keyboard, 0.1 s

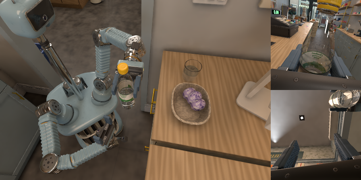R -158 609 213, 1 -100 0, 33 0 94, 84. L -48 416 269, -18 0 -98, -98 1 18, 62. Camera 1542, -2 83 55, 100 3 0

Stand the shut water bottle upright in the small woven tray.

L> d26 r3 w5 q3 x4
